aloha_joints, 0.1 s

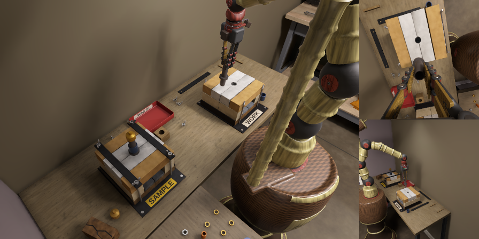R joints -5 -11 27 104 1 60 -96, 468 41 318, 0 1 -100, -98 -19 0, 25. Torso joints 276. Base. Camera -327 612 981, 62 -26 -74, -39 -92 0
[-0.085, -0.198, 0.478, 1.819, 0.011, 1.039, -1.682, 0.19, 0.276, 0.000, 0.000, 0.000]

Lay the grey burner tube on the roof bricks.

[0.020, -0.182, 0.472, 1.800, -0.003, 1.045, -1.748, 0.10, 0.276, 0.000, 0.000, 0.000]
